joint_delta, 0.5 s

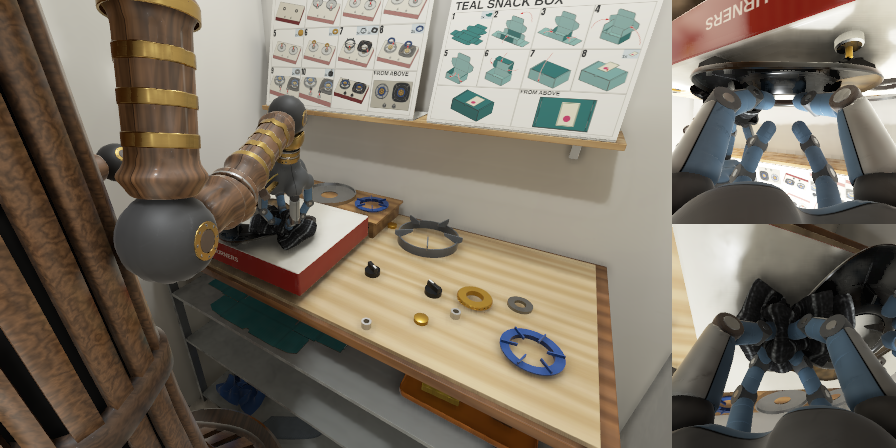R joints 4 -23 3 128 10 -97 -38, 397 -241 955, 16 14 -98, 82 53 21, 16, tips 0 -21 176, 18 -2 175, -3 15 174, -21 -4 177. L joints 0 -30 -21 118 25 -48 -92, 418 -84 968, 50 -61 -61, 27 78 -56, 39, tips 0 29 179, 29 0 179, 0 -30 179, -29 0 179. Torso joints 615. Base. Camera -374 -473 1362, 88 11 -47, 12 -99 -1

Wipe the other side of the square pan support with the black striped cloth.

R482455450527466526555485t500532477i457502462m504458462r548504459 L500502501493500502499514t500514504i510503504m500500500r500500500 T499 B500500500
